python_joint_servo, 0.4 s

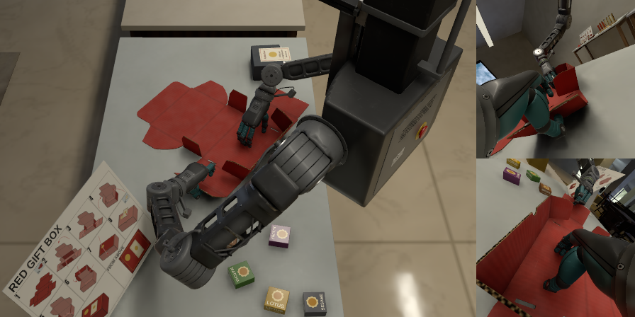R joints 32 39 -61 85 86 -56 -66, 440 -134 17, -5 1 -100, -1 100 1, 69, tips 15 7 124, 21 91 125, 4 91 125, -12 91 122. L joints 23 50 -59 86 132 -47 -104, 416 140 51, 4 -49 -87, -7 87 -50, 28, tips 17 -17 107, 16 -75 108, 6 -43 74, -10 -40 66. Torso joints 449. Base. Camera -321 872 1416, 41 -49 -77, -76 -65 1
right.servo_j([0.556, 0.688, -1.061, 1.483, 1.499, -0.984, -1.152])
right.gripper.move(0.069)
right.move_thumb(0.015, 0.007, 0.124)
right.move_index(0.021, 0.091, 0.125)
right.move_middle(0.004, 0.091, 0.125)
right.move_ring(-0.012, 0.091, 0.122)
left.servo_j([0.404, 0.875, -1.023, 1.506, 2.312, -0.825, -1.816])
left.gripper.move(0.028)
left.move_thumb(0.017, -0.017, 0.107)
left.move_index(0.016, -0.075, 0.108)
left.move_middle(0.006, -0.043, 0.074)
left.move_ring(-0.010, -0.040, 0.066)
torso.move(0.449)
base.move(0.000, 0.000, 0.000)

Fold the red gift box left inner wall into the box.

right.servo_j([0.549, 0.664, -1.081, 1.447, 1.482, -0.980, -1.149])
right.gripper.move(0.076)
right.move_thumb(0.016, 0.006, 0.125)
right.move_index(0.021, 0.090, 0.125)
right.move_middle(0.002, 0.104, 0.127)
left.servo_j([0.401, 0.884, -1.022, 1.514, 2.313, -0.824, -1.815])
left.gripper.move(0.065)
left.move_thumb(0.016, 0.002, 0.123)
left.move_index(0.018, -0.100, 0.125)
left.move_middle(0.004, -0.077, 0.119)
left.move_ring(-0.012, -0.060, 0.109)
torso.move(0.448)
